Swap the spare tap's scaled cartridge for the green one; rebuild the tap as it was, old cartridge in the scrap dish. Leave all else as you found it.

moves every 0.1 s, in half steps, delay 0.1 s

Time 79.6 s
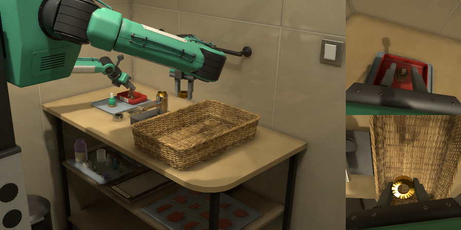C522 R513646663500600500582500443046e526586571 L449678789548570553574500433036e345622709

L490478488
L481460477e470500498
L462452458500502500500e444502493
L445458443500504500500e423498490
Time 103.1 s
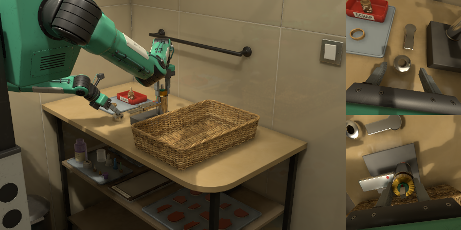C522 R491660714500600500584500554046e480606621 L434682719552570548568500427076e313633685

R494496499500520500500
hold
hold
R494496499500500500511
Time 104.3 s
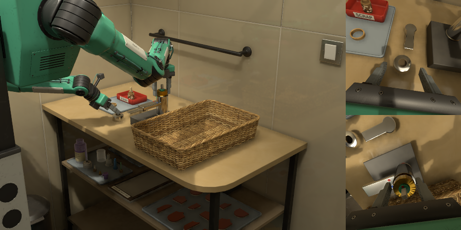C522 R490660714500600500582500558057e479605621 L434682719552570548568500427076e313633685

R498496497501396502500
R501496497501398502500
R501498497500398500500e515480505
R500498496498396501500
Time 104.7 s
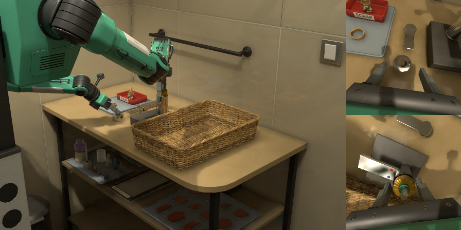C522 R490660714500600500517500599057e483603621 L434682719552570548568500427076e313633685

R500496496498396501500
R500498496501396502500
R501498497501396502500
R501498497500396500500
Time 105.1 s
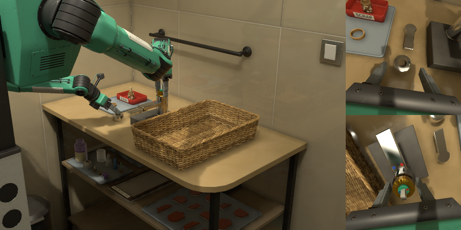C522 R490660714500600500442500582057e486600621 L434682719552570548568500427076e313633685

R499496498500398500500e509480506
R498498497500398500500
R500496496500398500500
R500498496498396501500
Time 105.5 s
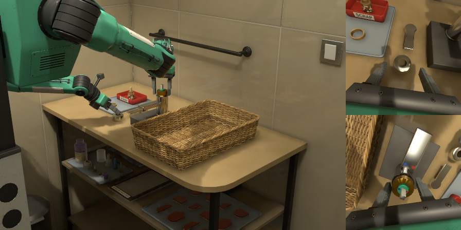C522 R490660714500600500400500507057e489596621 L434682719552570548568500427076e313633685

R502498496498396501500
R501498497501396502500
R501496497501396502500e508482505
R500496496500398500500
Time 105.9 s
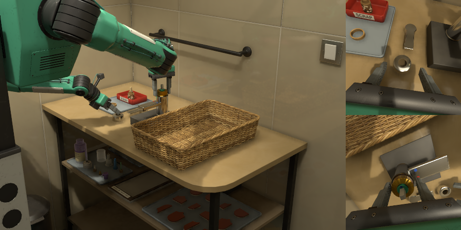C522 R490660714500600500424500435057e491594621 L434682719552570548568500427076e313633685

R500496496500398500500
R498498497500396500500
R499498498500396500500
R501498497498396501500
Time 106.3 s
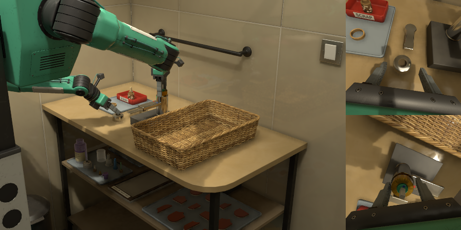C522 R490660714500600500483500402057e492592621 L434682719552570548568500427076e313633685

R501496497499396503500
R500498496501396502500e505486504
R500498496501396502500
R501496497500402500500
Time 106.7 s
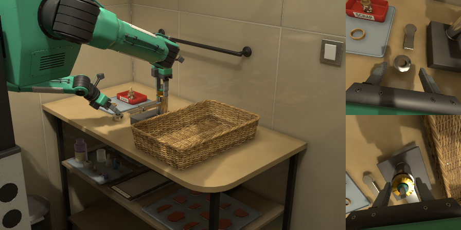C522 R490660714500600500557500418057e493590622 L434682719552570548568500427076e313632685

R498498497500440500500
R498498497500480500500
hold
hold
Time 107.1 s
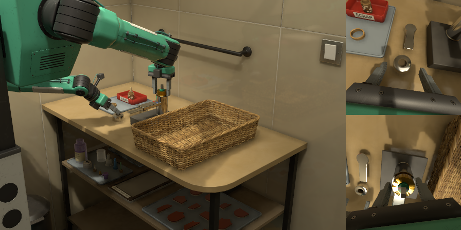C522 R490660714500600500588500452057e493588622 L434682719552570548568500427076e313632685

R501496497501500502460
R501498497501500502460
R500498496502500499460
R500498496502500499490
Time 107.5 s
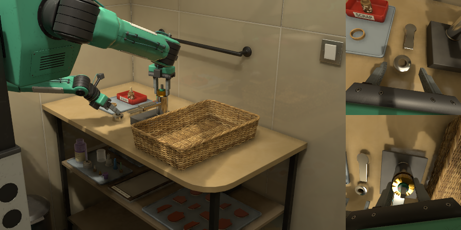C522 R490659714500600500588500453046e493588622 L434682719552570548568500427076e313632685

R500498496500508500490
R500498496500544500490
R500498496500582500500
R500498496500602500500e493504504
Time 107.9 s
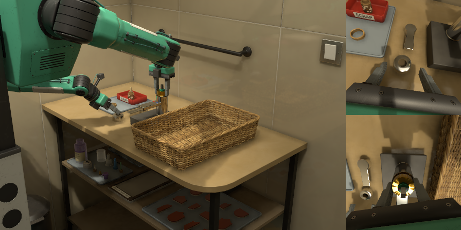C522 R490659714500600500575500434046e493589622 L434682719552570548568500427076e313632685

R500498496499604498500
R500498496499604498500
R501498494499604498500
R501498494499604498500
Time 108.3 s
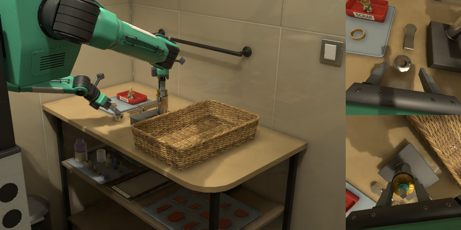C522 R490659714500600500507500400046e492591622 L434682719552570548568500427076e313633685

R501498494499604498500
R500498493499604498500e492506503
R500498493499604498500
R500498493499602498500
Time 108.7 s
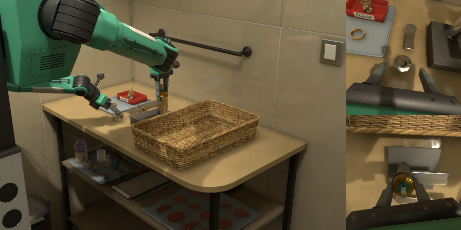C522 R490660715500600500427500431046e491594621 L434682719552570548568500427076e313633685

R499498491499604498500
R499498491499606498500
R499498491499604498500e488506503
R497498492499604498500e486506504
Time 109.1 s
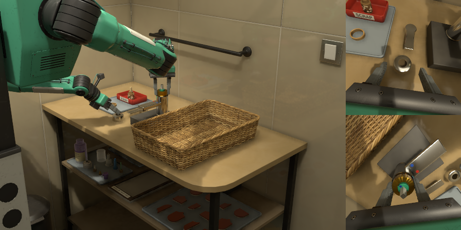C522 R491660715499600500400499493046e489596621 L434682720552570548568500427076e313633685

R496498490499604498500e488508503
R496498490499604498500
R496498490499604498500
R495498492499604498500
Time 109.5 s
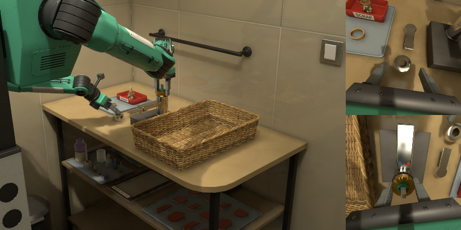C522 R491660715499600501425499566046e488598621 L434682719552570548568500427076e313633685

R495498492497602499500
R495498492497604499500
R493498493497604499500e484504508
R494498494498602501500e485504507
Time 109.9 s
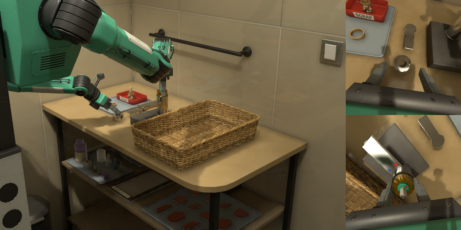C522 R491660714500600501503499600046e484602620 L434682719552570548568500427076e313633685

R494498494498604501500e482506509
R494498494498604501500e479508508
R494498494500604500500e480508510
R493498497500602500500e479506508
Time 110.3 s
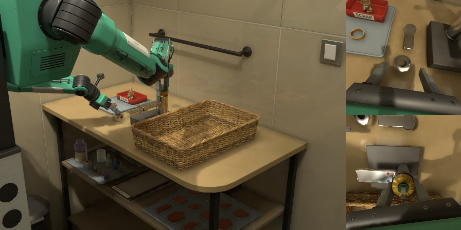C522 R491660714500600501566499575046e482604621 L434682719552570548568500427076e313633685

R493498497500596500500
R495498496500562500500
hold
hold
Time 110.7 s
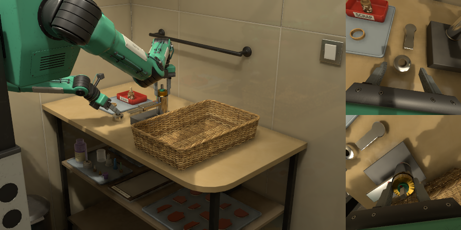C522 R491660714500600500596500528046e478606621 L434682719552570548568500427076e313633685

hold
R496498498500500500511
hold
hold
R498496497500498500500
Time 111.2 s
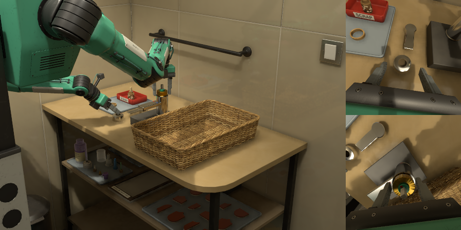C522 R491660714500600500596500528057e478606621 L434682719552570548568500427076e313633685

R499496498500474500500
R501498497500434500500
R501498497500406500500
R500498496501398502500
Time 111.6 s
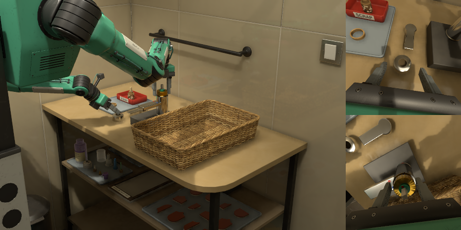C522 R490660714500600500582500557057e480605621 L434682719552570548568500427076e313633685

R500496496499396503500e518480503
R501496497500396500500
R501496497500396500500
R498498497498396501500
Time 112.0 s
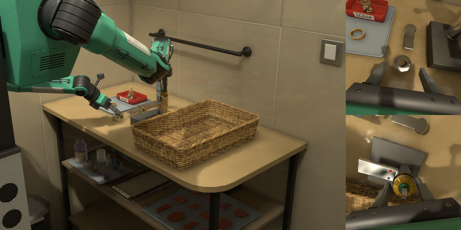C522 R491660714500600500528500596057e483603621 L434682719552570548568500427076e313633685

R500498496499396503500
R500498496501396502500e514482503
R501498497500396500500
R502496496500396500500
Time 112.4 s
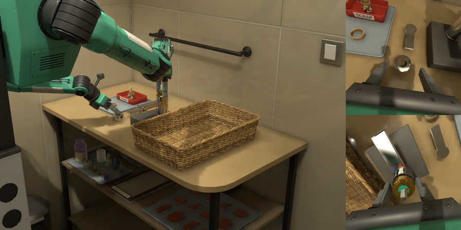C522 R490660714500600500451500587057e486600621 L434682719552570548568500427076e313633685

R500496496501398502500
R498498497501396502500
R499498498500396500500
R501498497500396500500e508480509
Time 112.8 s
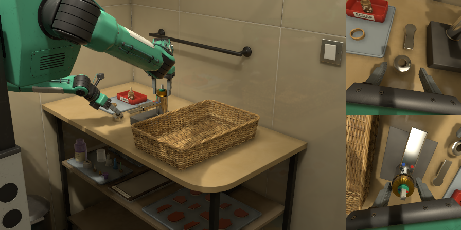C522 R490660714500600500402500517057e488597621 L434682719552570548568500427076e313633685

R501496497498396501500
R501496494498396501500
R500496496500396500500
R500498496500396500500
